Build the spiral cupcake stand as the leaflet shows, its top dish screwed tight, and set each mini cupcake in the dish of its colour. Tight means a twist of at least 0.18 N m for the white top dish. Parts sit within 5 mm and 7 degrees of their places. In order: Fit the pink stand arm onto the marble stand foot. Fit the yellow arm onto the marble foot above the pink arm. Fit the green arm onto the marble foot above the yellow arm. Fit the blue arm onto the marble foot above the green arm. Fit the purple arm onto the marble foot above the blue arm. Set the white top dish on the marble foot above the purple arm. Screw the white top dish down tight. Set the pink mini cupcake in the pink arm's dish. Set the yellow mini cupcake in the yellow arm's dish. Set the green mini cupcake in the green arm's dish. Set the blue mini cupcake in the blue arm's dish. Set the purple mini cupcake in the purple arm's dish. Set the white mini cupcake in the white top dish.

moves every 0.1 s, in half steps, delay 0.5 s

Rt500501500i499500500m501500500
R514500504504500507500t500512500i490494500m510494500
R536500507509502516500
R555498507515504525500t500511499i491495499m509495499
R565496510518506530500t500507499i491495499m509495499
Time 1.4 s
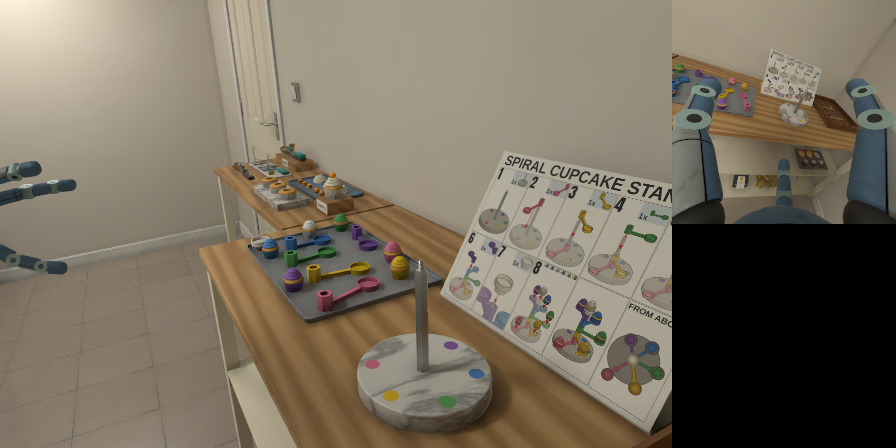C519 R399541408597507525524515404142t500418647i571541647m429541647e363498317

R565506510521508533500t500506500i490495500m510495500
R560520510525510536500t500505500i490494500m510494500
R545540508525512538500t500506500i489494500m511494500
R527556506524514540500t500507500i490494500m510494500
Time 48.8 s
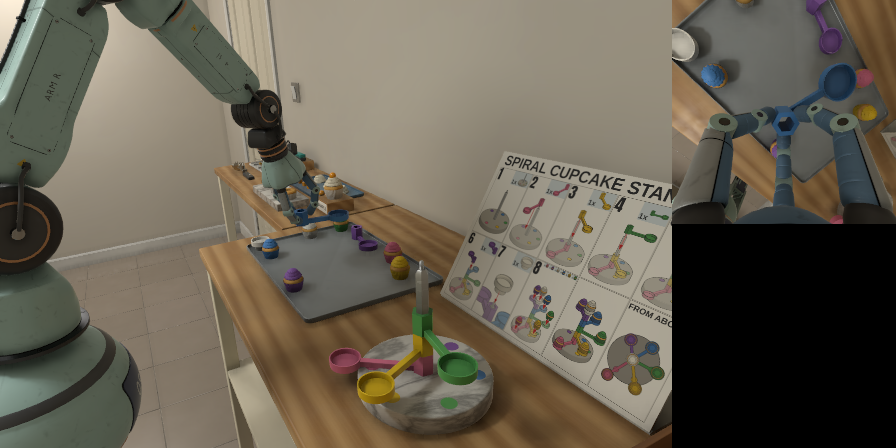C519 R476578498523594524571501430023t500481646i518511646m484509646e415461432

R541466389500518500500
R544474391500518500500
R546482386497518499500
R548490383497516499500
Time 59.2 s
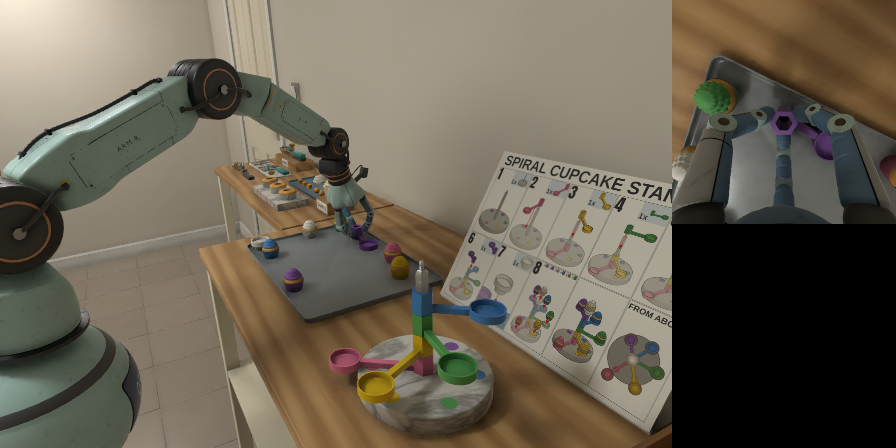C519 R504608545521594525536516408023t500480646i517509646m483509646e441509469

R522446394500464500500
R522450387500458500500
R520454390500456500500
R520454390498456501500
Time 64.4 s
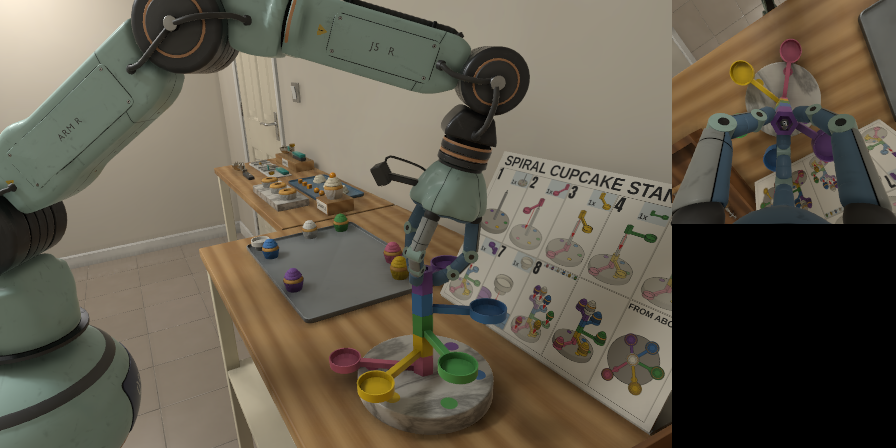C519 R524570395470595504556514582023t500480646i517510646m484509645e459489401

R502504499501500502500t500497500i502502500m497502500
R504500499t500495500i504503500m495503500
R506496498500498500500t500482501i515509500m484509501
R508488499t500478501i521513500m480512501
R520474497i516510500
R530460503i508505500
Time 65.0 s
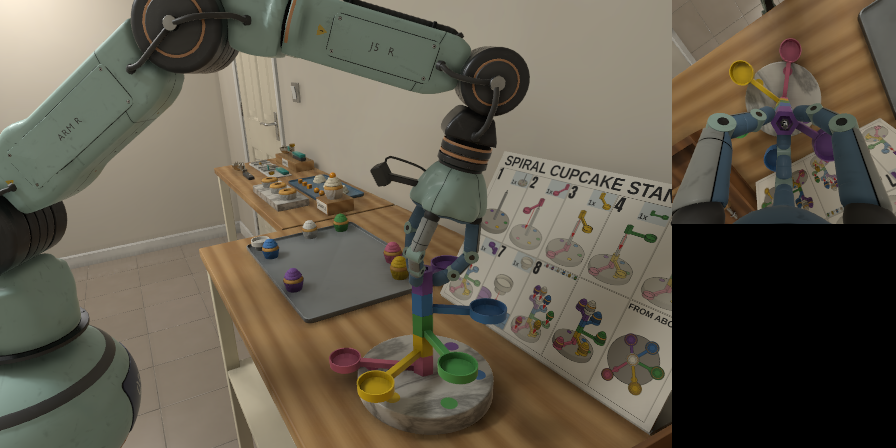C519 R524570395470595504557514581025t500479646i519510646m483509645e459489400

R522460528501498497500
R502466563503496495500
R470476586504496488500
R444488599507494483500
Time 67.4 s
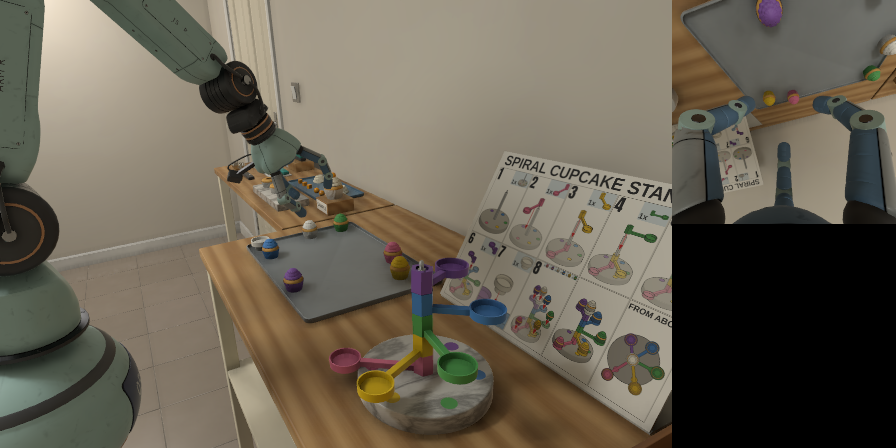C519 R478566484541588524525464590073t500455647i539523647m462522646e405455423

R443546595485490526500
R443546595488490521500
R444544592492492513500
R449540582496494508500
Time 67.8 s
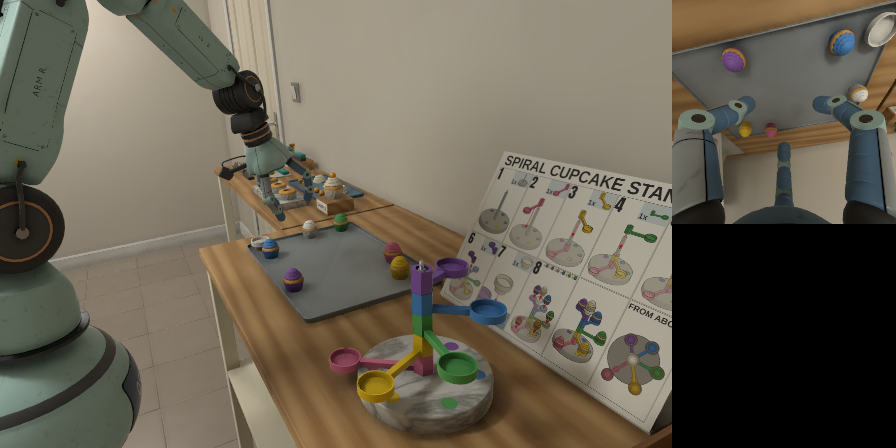C519 R465576504520597512524483596073t500455647i539523647m462522646e413464442

R458534564499494504500
R470526548
R484512528502498499500
R492506513
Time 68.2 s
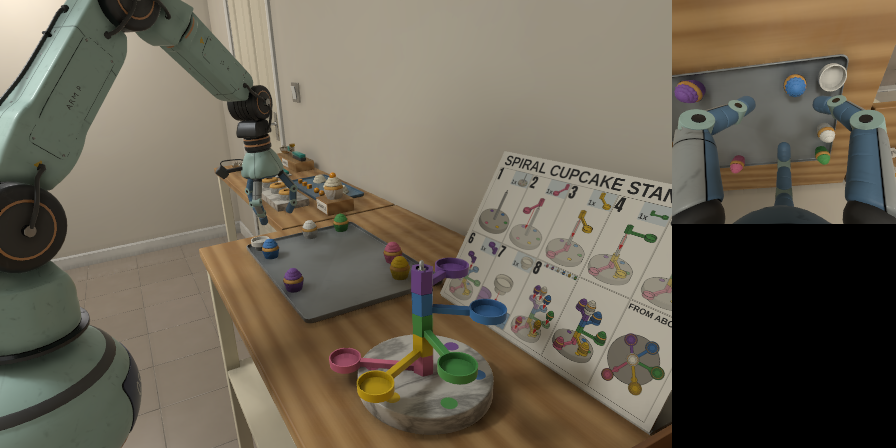C519 R451587525502600501519498598073t500455647i539523647m462522646e416477461

R497502505
R499500503
hold
hold
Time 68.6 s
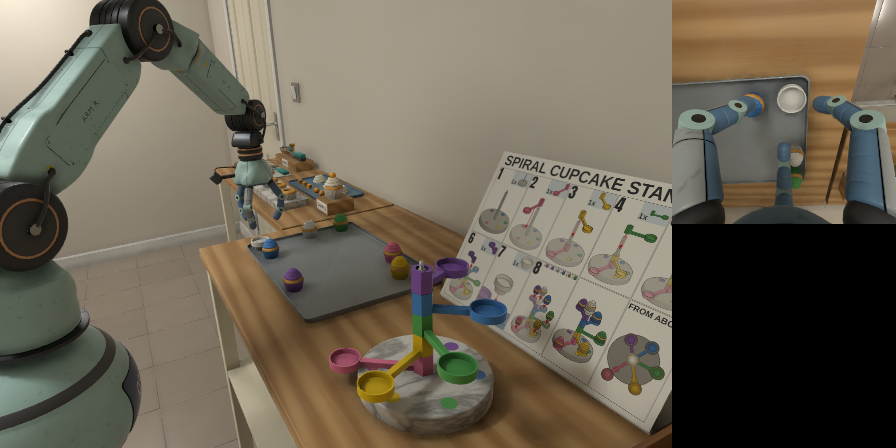C519 R443594538499600500515500599073t500455647i539523647m462522646e415485469

hold
R502522499t500505500i496497500m504498500
R502544499
R502552499t500505500i496497500m504498500
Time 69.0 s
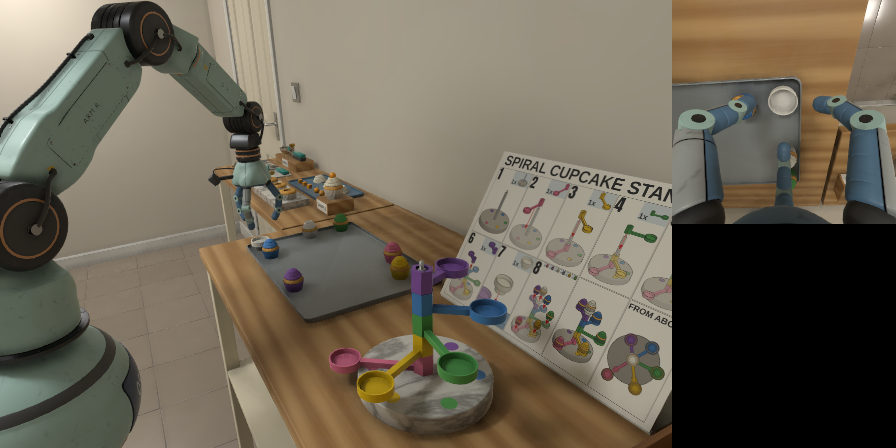C519 R442594539500600500515500599073t500455647i539523647m462522646e414485470

R502546499t500505500i495497500m504498500
R500538500t500505500i495498500m504498500
R500530500t500505500i495497500m504497500
R500518500t500505500i495497500m504497500
Rt500505500i495497500m504498500
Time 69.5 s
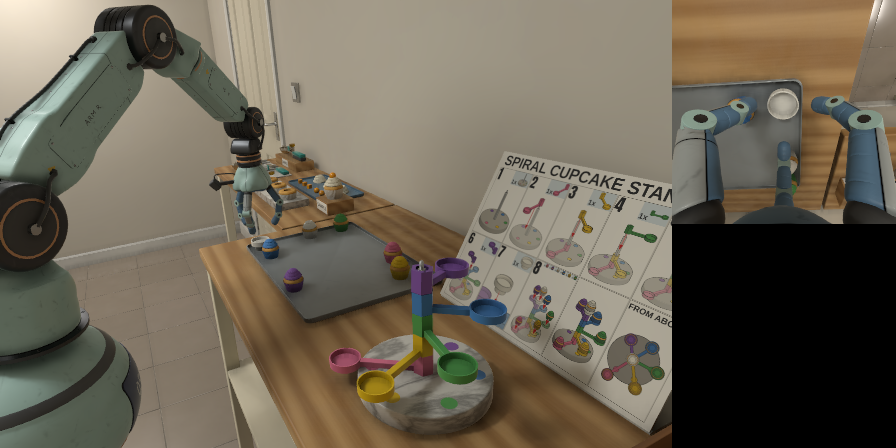C519 R442600539500600500515500599066t500459647i536521647m464521646e416488472

Rt500505500i495497500m504498500
Rt500505500i495497500m504498500
Rt500505500i495497500m504498500
Rt500500499i500500499m504498500
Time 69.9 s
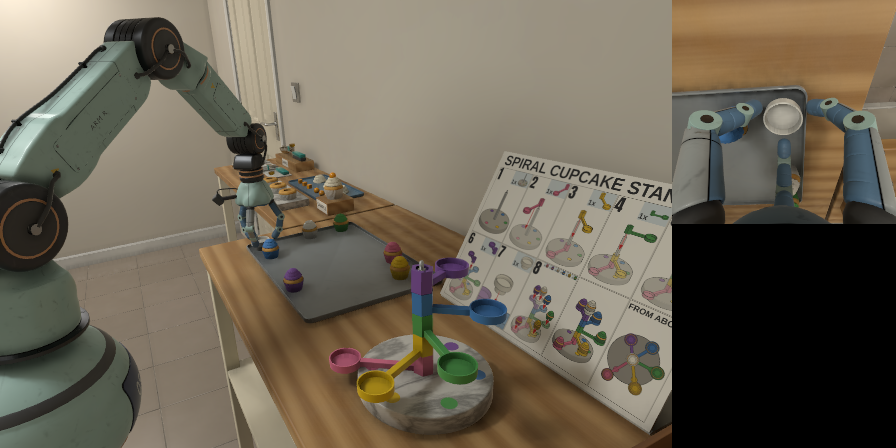C519 R442608539500600500515500599055t500465647i531518647m468518646e417492474

Rt500504499i495497498m504498499
Rt500507497i491494496m507495497
Rt500511497i487492495m510494496
hold
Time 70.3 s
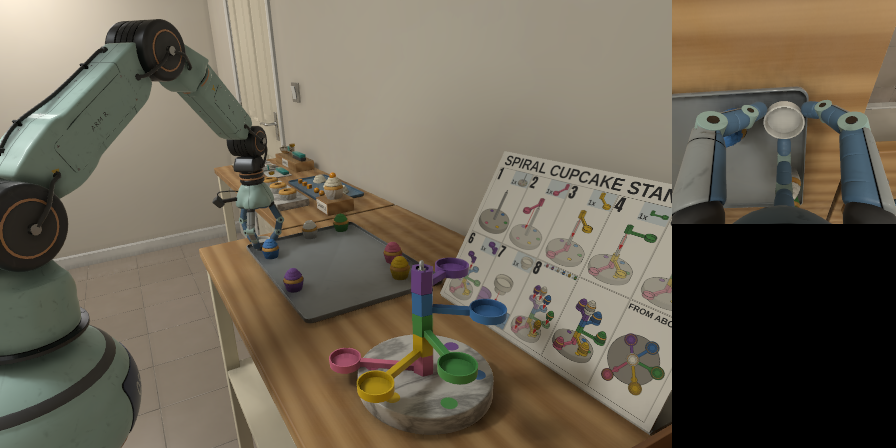C519 R442608539500600500515500599045t500470647i526515647m473516647e417492474

Rt500509497m511494496
hold
R502494499
R505466490500498500500
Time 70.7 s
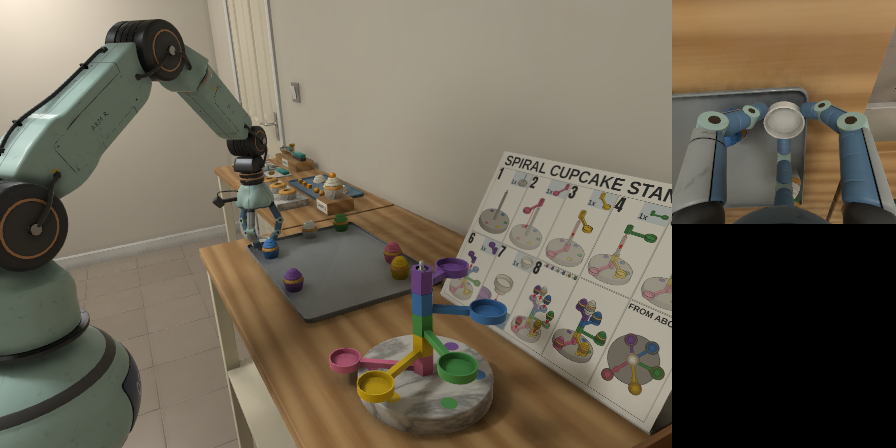C519 R442608539500600500515500599043t500471646i525514646m474515646e417492474

R511438477500496500500
R528428451500488500500
R542432425500482500500
R552438409500478500500
R553444406497476499500
R554444404497474499500
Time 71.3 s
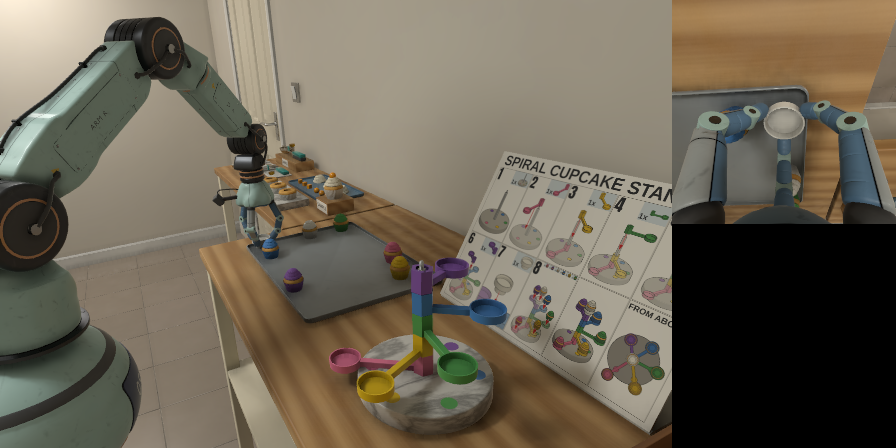C519 R443603538500600500514500599043t500472646i525514646m474515646e416487471

R553444406498474501500
R555444406500472500500
R555444406499472498500
R555444406497472499500
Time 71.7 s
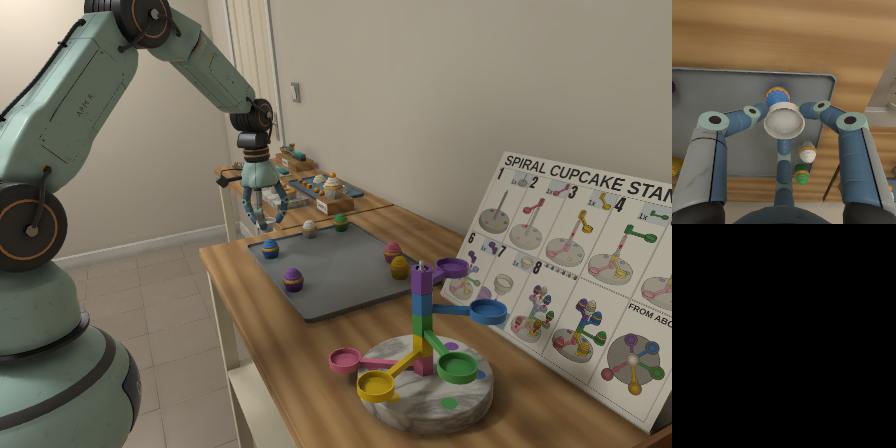C519 R453589521500600501500499600043t500472646i525514646m474515646e418474456

R553446406498470501500i488494496
R555450406498468501500
R556452401499468498500
R558460401499470498500
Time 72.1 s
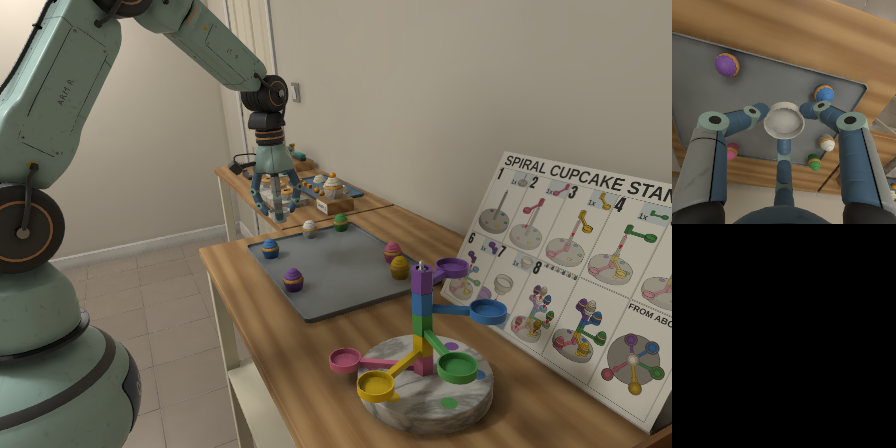C519 R465576500500600502479499598043t500472646i525514646m474515646e418465440

R559468398498470501500
R561476398498470501500
R561484398499470498500
R562490395499470498500
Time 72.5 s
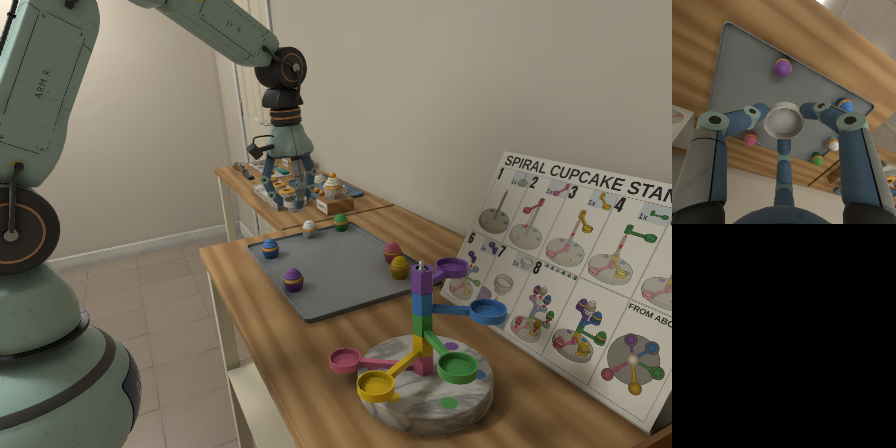C519 R479563476500600502455499589043t500472646i525515646m474515646e416460428

R562496395497470499500
R564498394497470499500
R563498393500472500500
R562498395499474498500
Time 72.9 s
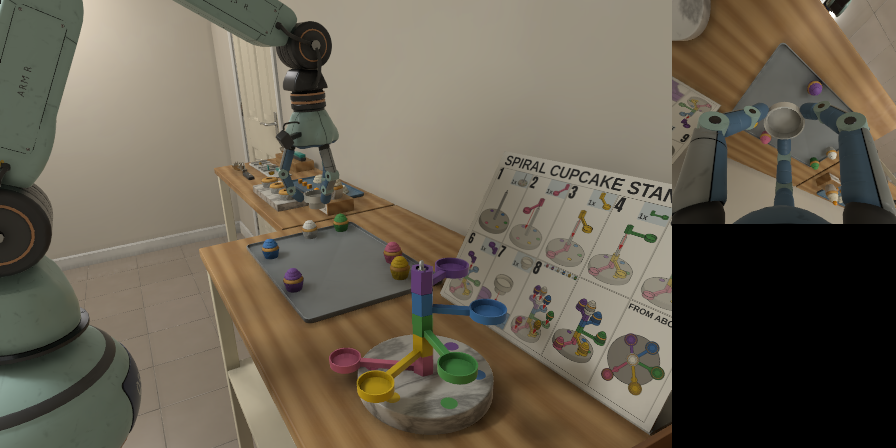C519 R490558457499600502438498578043t500472646i525515646m474515646e418459420

R560498396497474499500
R560498400497476499500
R557498405500480500500
R544498424500484500500
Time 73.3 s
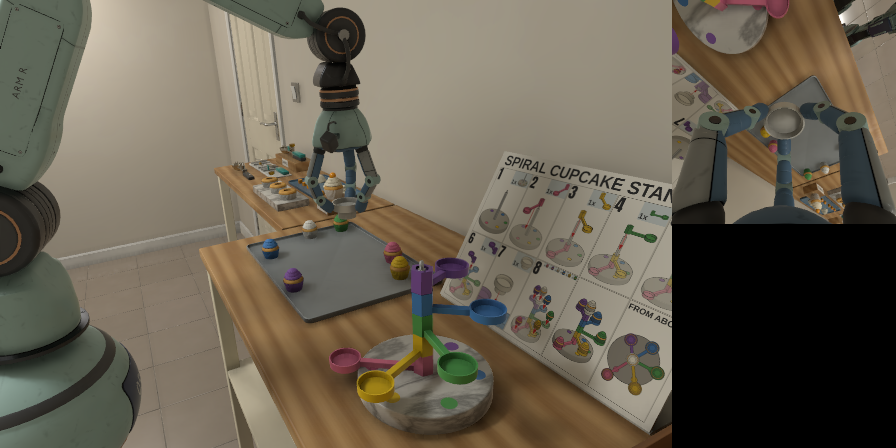C519 R504556433499600502422498562043t500472646i525515646m474515646e426461414

R531500448499490498500
R517498469499494498500
R509500484
R504500494
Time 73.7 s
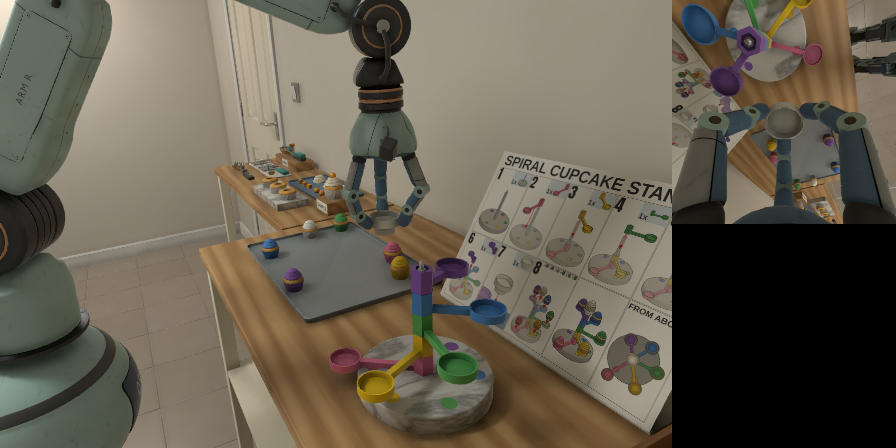C519 R517556410499600502412498547043t500472646i525515646m474515646e436467407

R502500499497500499500
hold
hold
hold
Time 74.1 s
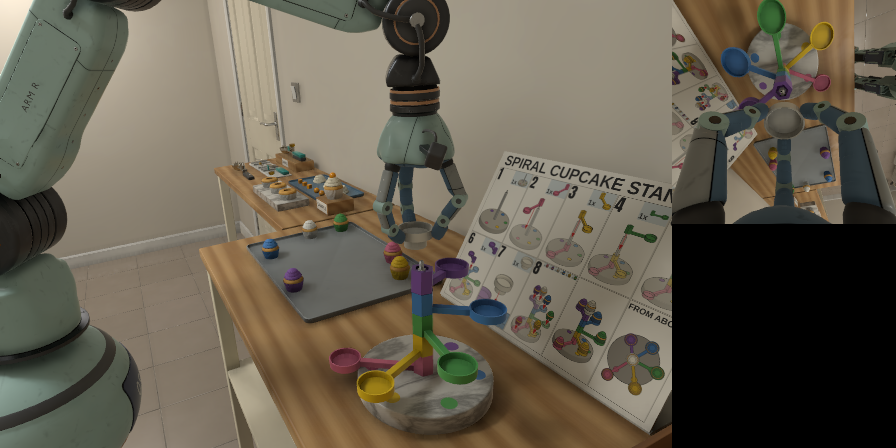C519 R523556399499600502408498540043t500472646i525515646m474515646e439469404

hold
hold
Ri489493496
hold
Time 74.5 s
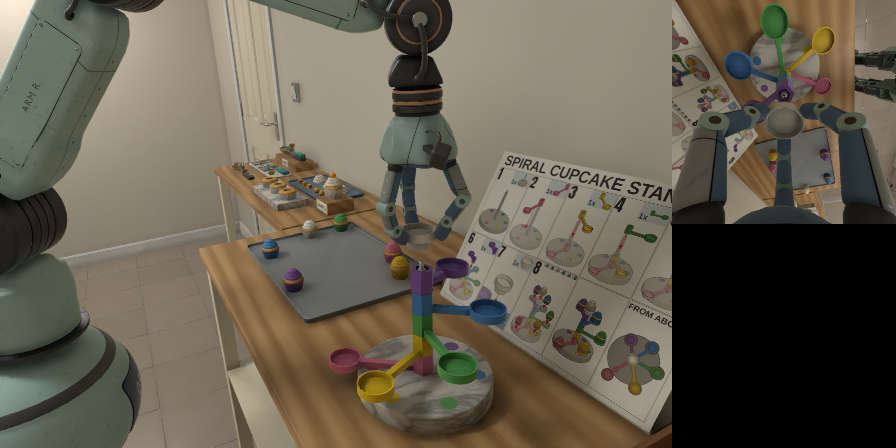C519 R523556399499600501408499540043t500472646i525515646m474515646e439469404

hold
R502508487
R504514473
R503516478497500499500
R501514491
R500510500
R500506500
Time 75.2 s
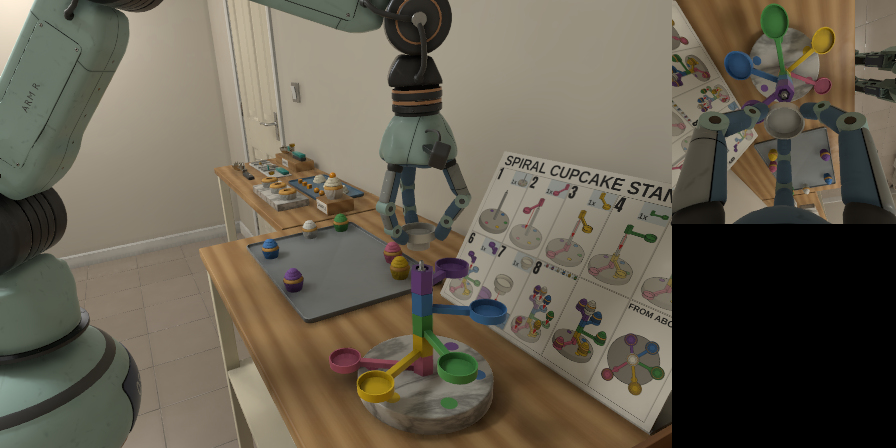C519 R523556399500600501408499540043t500472646i525515646m474515646e440470404

R500506500
R500508500
hold
hold
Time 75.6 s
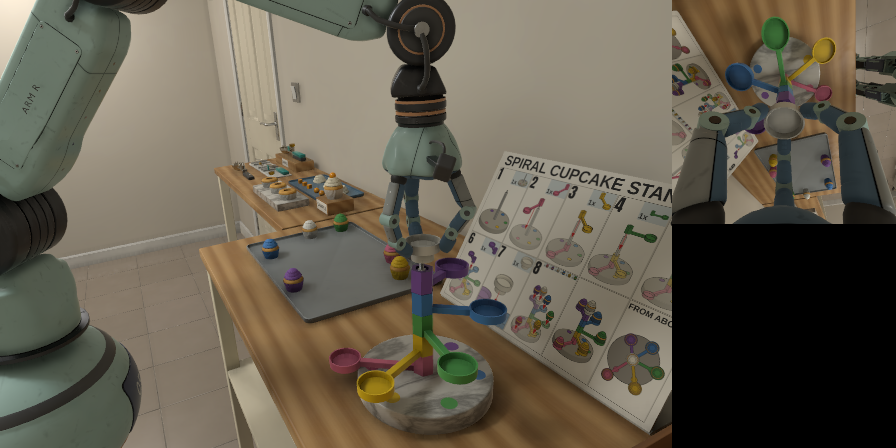C519 R524559395500600500408500540043t500472646i525515646m474515646e440470403

R500502500
R500498500
R499498498
R499500496
R499502496
R499504498
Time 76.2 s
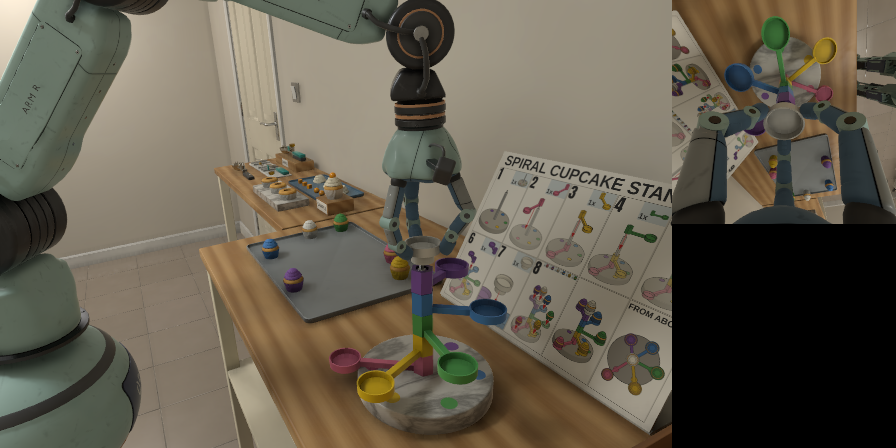C519 R524559395500600500408500540042t500472646i525514646m474515646e440470403

R500506500
R500508500
hold
hold
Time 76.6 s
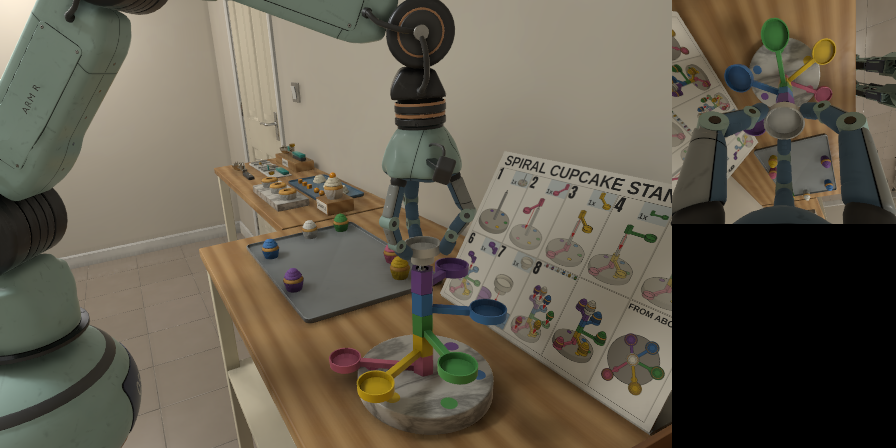C519 R524559395500600500408500540043t500472646i525514646m474515646e440470403

hold
R502502499
R502506499
R500506500
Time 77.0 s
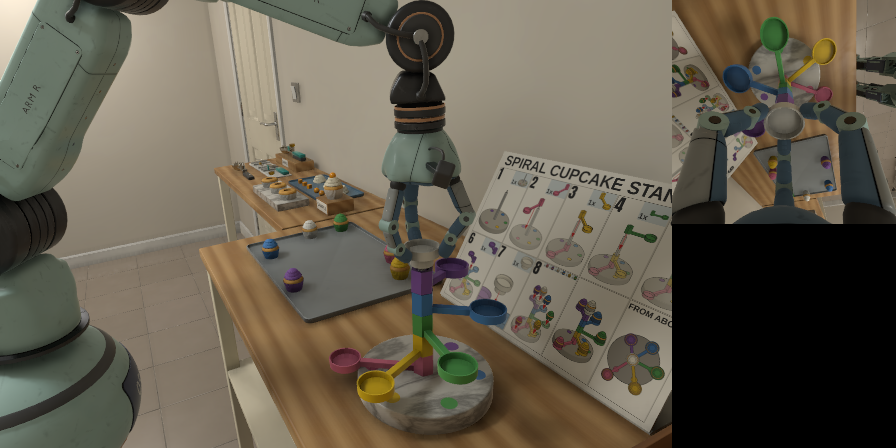C519 R524560395500600500408500540043t500472646i525515646m474516646e441470403

R499506498500506500500
R501504497500546500500m512493495
R499504498500588500500
R499504498500604500500
R499504498500608500500
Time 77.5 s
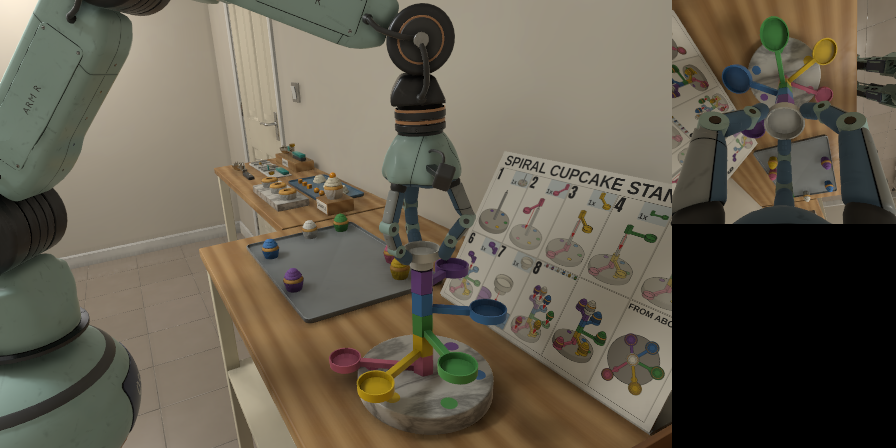C519 R524561395500600500408500540042t500472646i525515646m473516646e441470403

R499504498501610502500t500507498i489495497
R499502498501612502500
R499504498500610500500
R499504498500610500500
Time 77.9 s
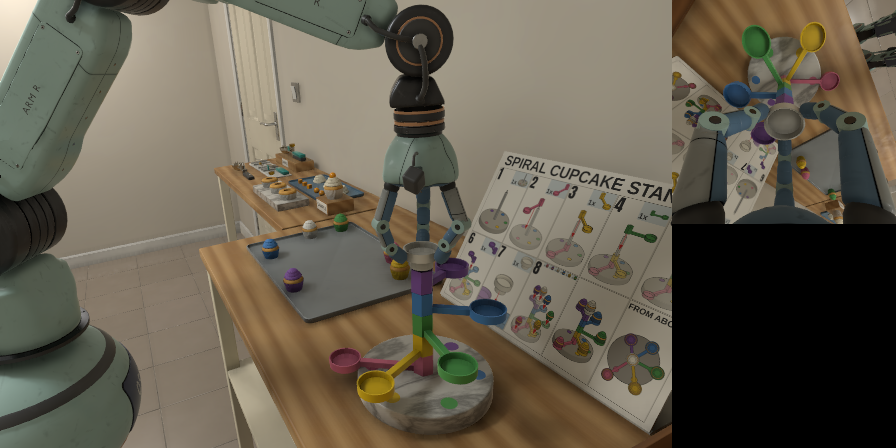C519 R523561395500600500442500581042t500472646i525514646m474516646e441470403

R499502498500610500500
R500504500501610502500i488495496m511491496
R500504500501610502500
R500504500500612500500
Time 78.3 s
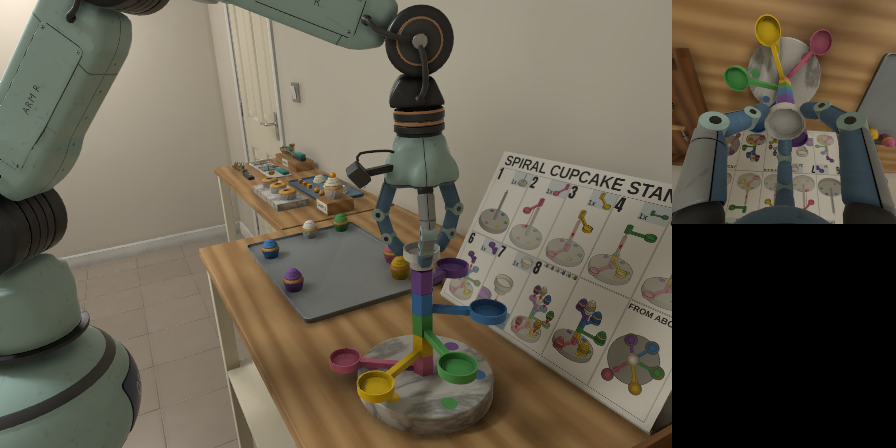C519 R523561395500600500520500598042t500473646i526515647m474517646e440470403

R500502500498610501500
R500502500500610500500
R500504500500610500500
R499504498501610502500i487495496m510492496
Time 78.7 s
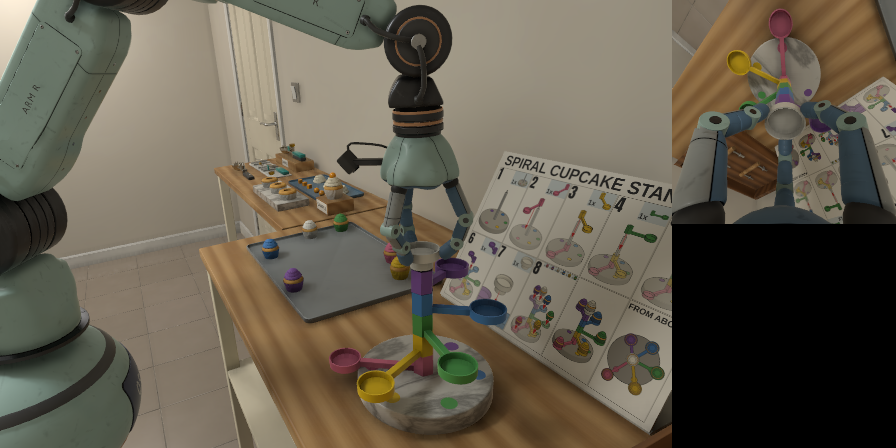C519 R523561395500600501586500551042t500473646i526515647m475516646e441470403

R502502499501610502500
R502502499500610500500
R499502498498610501500
R499502498500610500500
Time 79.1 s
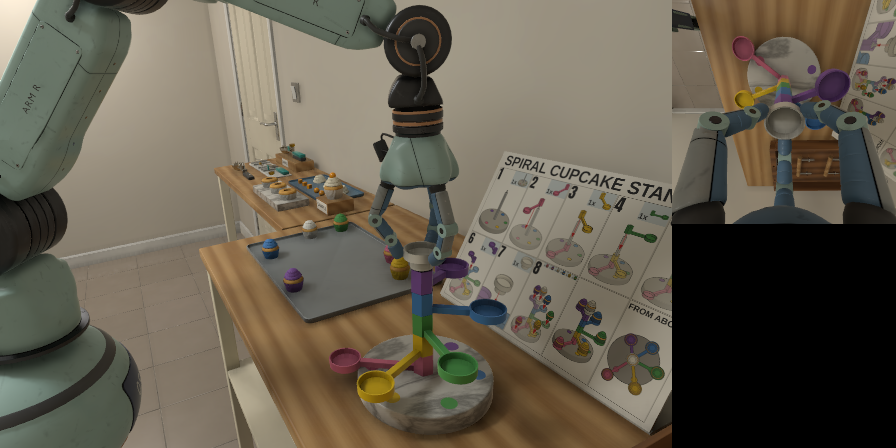C519 R523561395500600500596500472042t500472646i526515647m475516646e440470403

R502504499500608500500
R501502497501610502500
R501502497501612502500
R502502499500612500500
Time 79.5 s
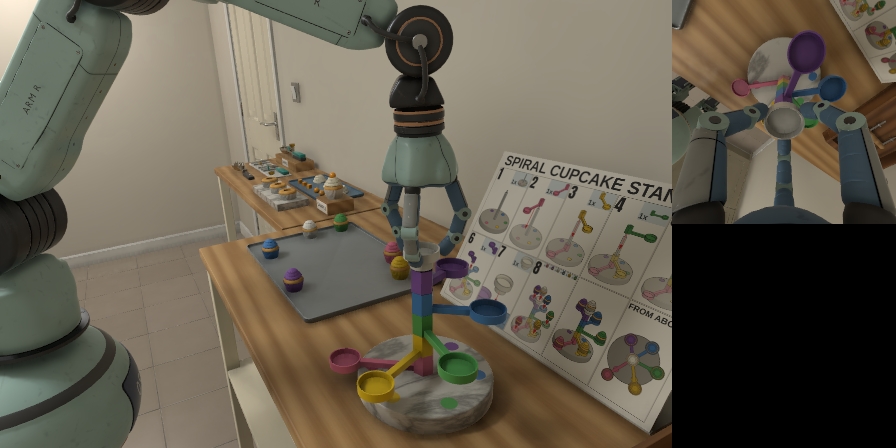C519 R524561395500600500543500410042t500471646i525514647m474515646e441470403

R500502500498608501500
R499502498498608501500
R501502497500610500500
R501502497500602500500
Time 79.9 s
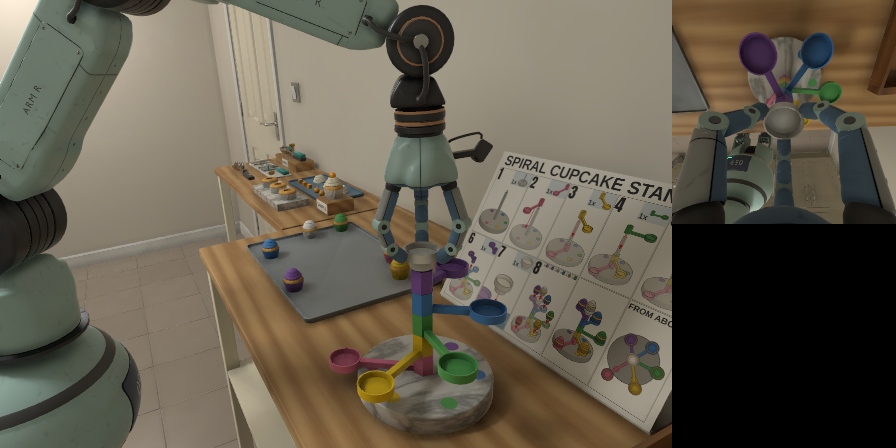C519 R524561395500600501463500407042t500471647i525514647m473515646e441471403

R501502497501562502500
R502502499
R502502499500504500500
hold
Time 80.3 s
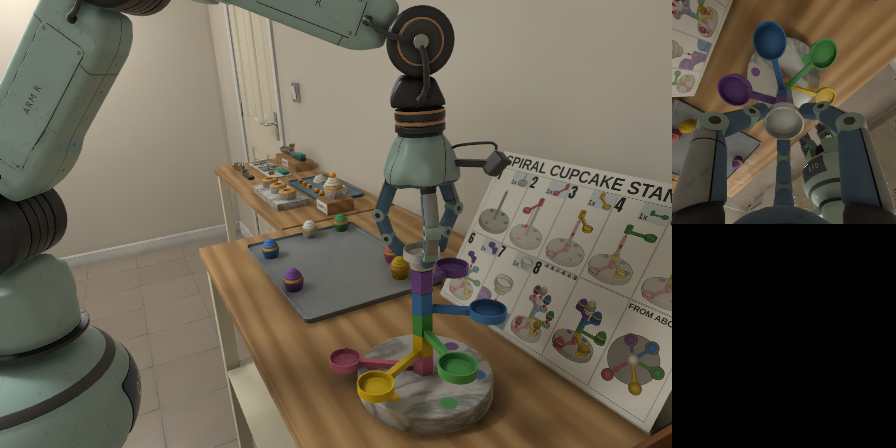C519 R524561395500600500406500465042t500471646i524515647m473515646e441471403

hold
R500502500500494500500t500506498i492496497m510495497
R500504500500490500500t500502499i497499499m503498499
R500504500500488500500t500499500i501500500m499501500
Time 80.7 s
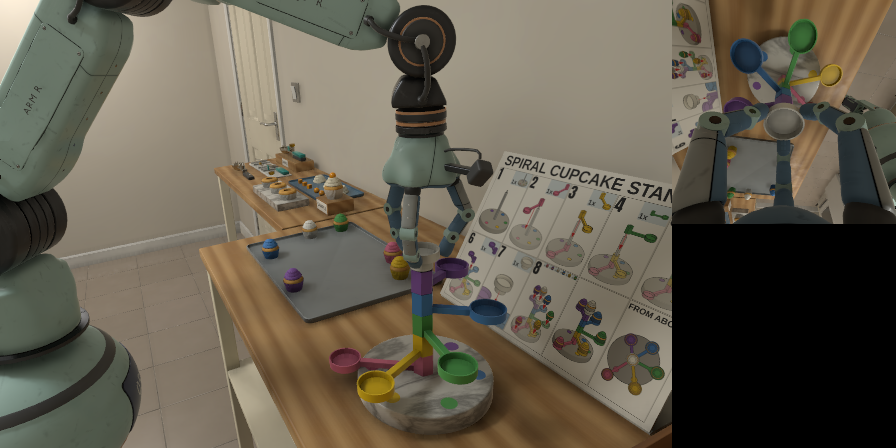C519 R524561395500600500400500493042t500472646i524515647m473515646e441471403

R500504500500478500500t500497500i503501500m497502500
R501502502500446500500t500495500i505502500m496503500
R501502502500414500500t500494500i506503500m496503500
R500500500500400500500i505502500m499501500
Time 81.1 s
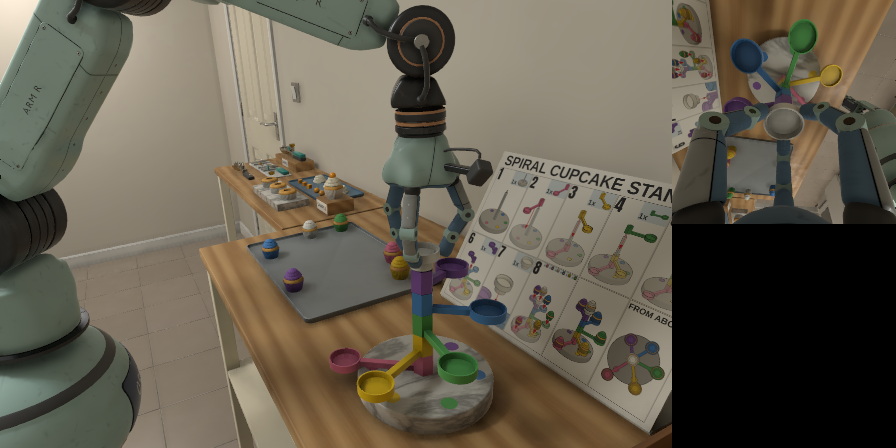C519 R524562395500600500401500489043t500471646i524516647m472515646e441471403

R500500500500398500500
R500498500502398499500i501500500
R500500500502398499500
R500500500500398500500
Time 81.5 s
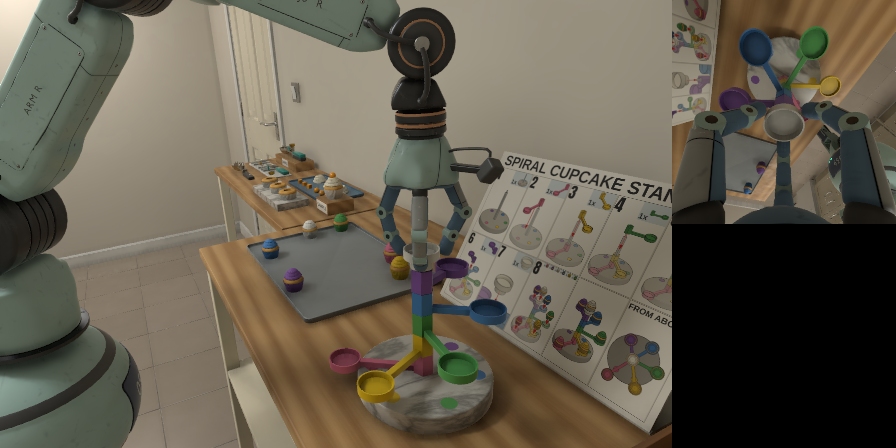C519 R524562395500600500412500453053t500466646i528517647m468518646e441471403

R500500500500400500500
R500500500500398500500
R500500500499398498500
R500500500502396499500
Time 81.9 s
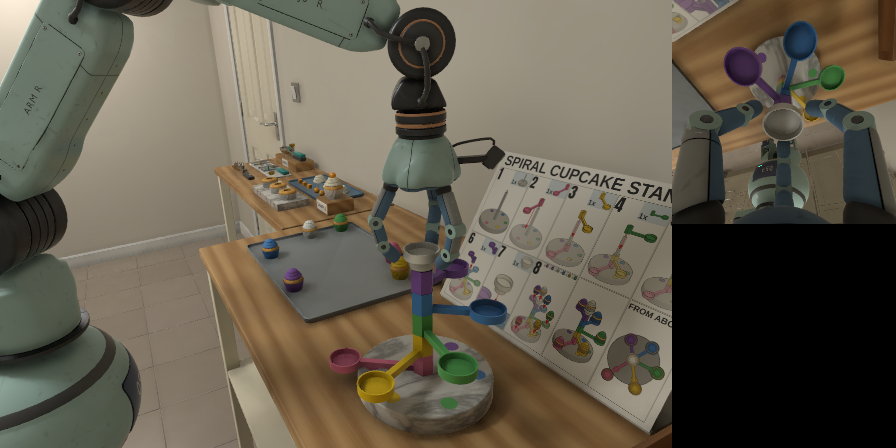C519 R524562395500600500471500404056t500464646i531518647m468518646e441471403

R500500500500396500500
R500500500500400500500
R500500500500398500500
R499500498500398500500
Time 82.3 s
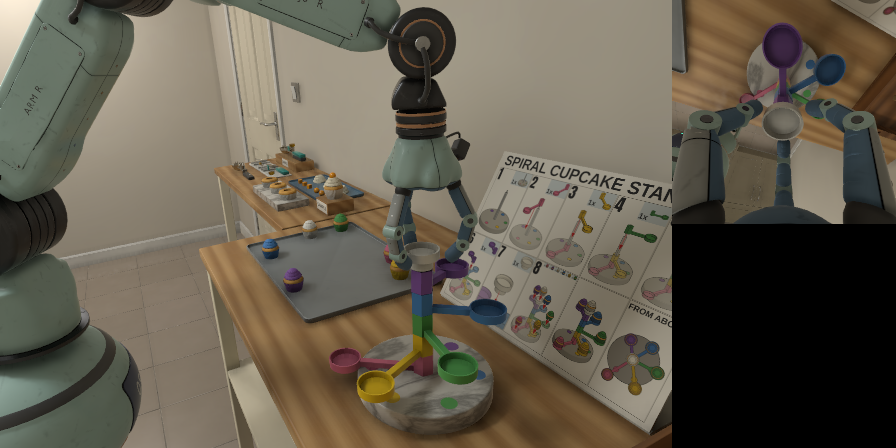C519 R524562395500600500545500411056t500464646i531518647m468518646e441471403

R500500500500396500500
R500500500500398500500
R500500500500398500500
R500500500500400500500
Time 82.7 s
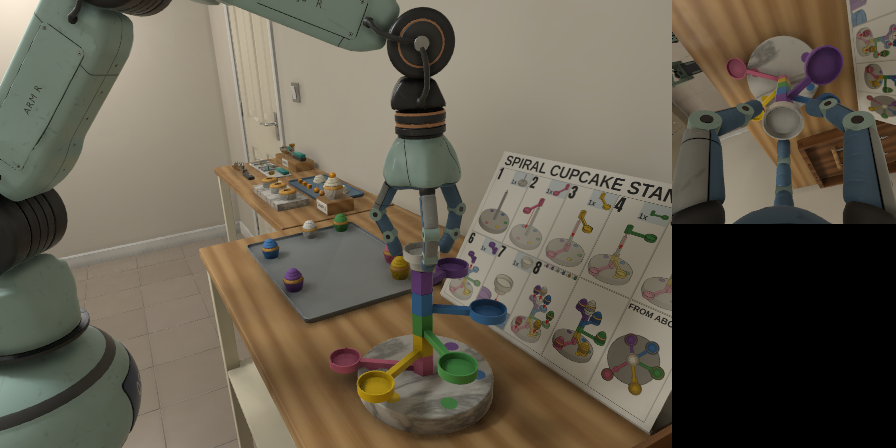C519 R524562395500600500595500468056t500464646i531518647m468518646e441471403

R500500500500398500500
R500500500500398500500
R500500500500396500500
R500500500500396500500
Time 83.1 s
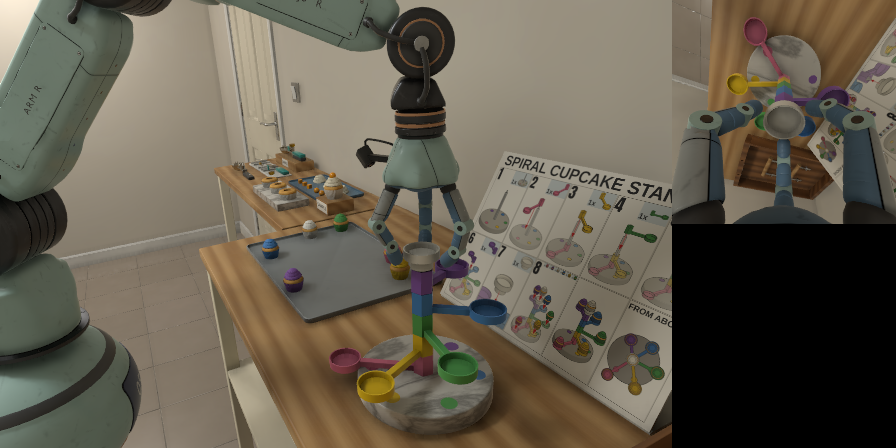C519 R524562395500600500589500545056t500464646i531518647m468518646e441471403

R500500500500400500500
R500500500500398500500
R500500500502396499500
R500500500502398499500
